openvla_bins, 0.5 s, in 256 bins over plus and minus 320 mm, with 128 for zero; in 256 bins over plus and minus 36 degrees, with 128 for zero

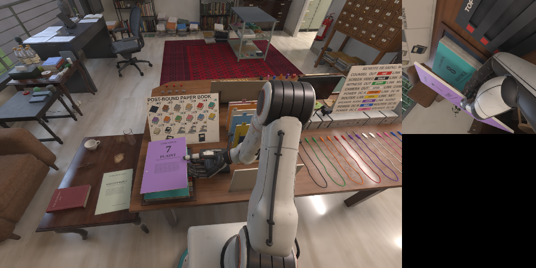R -72 126 826, -98 -10 -16, -19 61 77, 0, tips 21 55 176, 30 77 178, 6 76 176, -18 73 172, -39 77 155. Base. Camera 802, 0 -68 -73

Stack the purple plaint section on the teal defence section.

129 129 129 128 128 128 0 128 128 128 128 128 128 128 128 128 128 128 128 128 128 128 128 128 128
